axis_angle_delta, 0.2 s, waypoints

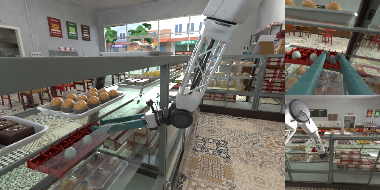R 1069 -321 56, 95 11 -28, 11 -99 0, 48. Camera 581 208 398, 41 -88 -25, -91 -42 -2

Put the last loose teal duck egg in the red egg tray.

position: -1.1 0.0 0.5; rotation: -0.15 -0.93 -0.33 0.4; gripper: 5.5
